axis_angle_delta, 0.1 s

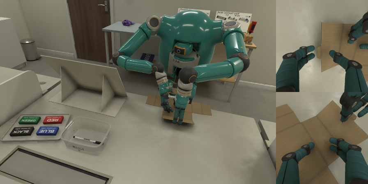R 481 -8 771, 39 52 -76, 87 -48 12, 40, tips 0 -29 145, 12 27 146, -12 28 146. L 593 23 803, 0 -1 -100, -100 -1 0, 38, tips 0 28 145, 12 -27 146, -12 -27 146. Base. Camera 1223 -10 1345, -80 -22 -56, -29 96 4

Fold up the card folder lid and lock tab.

right position: 0.0 -0.1 -0.2; rotation: -0.53 0.83 -0.13 0.3; gripper: 4.1; thumb: 0.0 -0.1 0.0; index: 0.0 0.1 0.0; middle: 0.0 -0.1 0.0
left position: -0.1 0.0 -1.8; rotation: -0.21 -0.79 0.58 0.9; gripper: 3.9; thumb: 0.0 0.0 0.0; index: 0.0 0.0 0.0; middle: 0.0 0.1 0.0
base: 0.0 0.0 0.0
